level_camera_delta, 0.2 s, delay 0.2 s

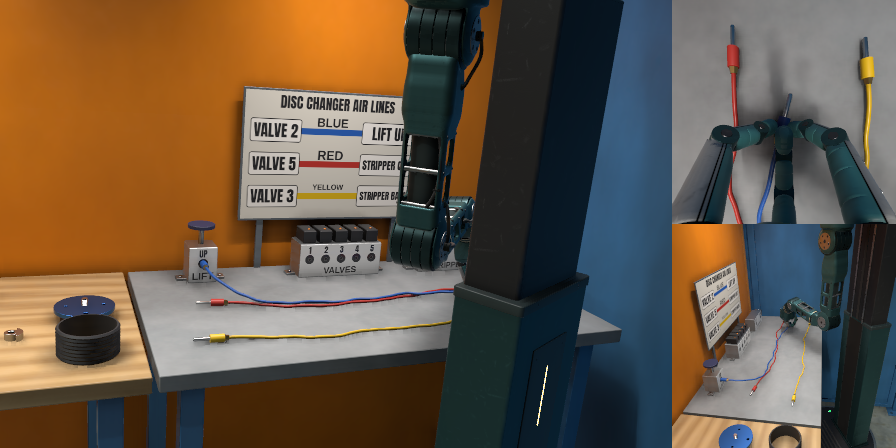R 385 481 1431, 41 91 10, -19 19 -96, 10, tips 0 -18 152, 10 6 151, 10 -6 134. Base. Camera 1356, 2 24 97, 100 -8 0

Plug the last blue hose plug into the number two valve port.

R485470499500492500490t500509496i487492492m500500500 B500500500
